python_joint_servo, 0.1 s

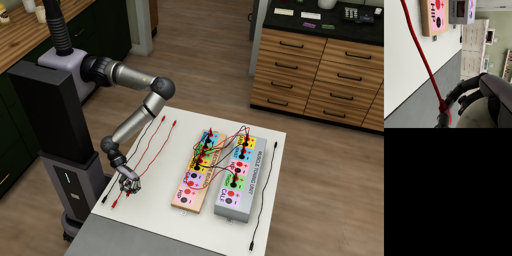R joints 17 96 15 125 -22 76 9, -265 -413 118, -63 -8 -77, 13 -99 0, 2, tips 14 28 90, 17 48 92, 6 38 52, -8 37 46. Torso joints 825. Base. Camera -876 -891 1185, 68 25 -69, 35 -94 1
arm.servo_j([0.292, 1.678, 0.262, 2.176, -0.384, 1.335, 0.160])
arm.gripper.move(0.002)
arm.move_thumb(0.014, 0.028, 0.090)
arm.move_index(0.017, 0.048, 0.092)
arm.move_middle(0.006, 0.038, 0.052)
arm.move_ring(-0.008, 0.037, 0.046)
torso.move(0.825)
base.move(0.000, 0.000, 0.000)

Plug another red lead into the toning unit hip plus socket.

arm.servo_j([0.290, 1.687, 0.269, 2.181, -0.386, 1.334, 0.150])
arm.gripper.move(0.000)
arm.move_thumb(0.016, 0.040, 0.084)
arm.move_index(0.018, 0.036, 0.084)
arm.move_middle(0.006, 0.038, 0.053)
arm.move_ring(-0.008, 0.037, 0.047)
base.move(-0.053, -0.003, -0.002)
